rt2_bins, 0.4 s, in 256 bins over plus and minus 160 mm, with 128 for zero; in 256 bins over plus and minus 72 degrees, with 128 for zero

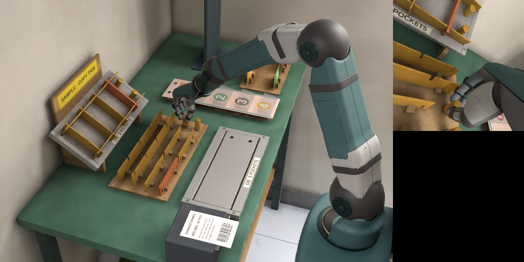R 563 -245 45, 0 0 -100, 89 -46 0, 7, tips 16 38 123, 21 59 124, 3 60 125. Camera 114 827 926, 28 -73 -63, -93 -36 0

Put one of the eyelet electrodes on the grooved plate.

0 127 128 143 128 128 128 255 127 123 131 129 130 129 129 130 129
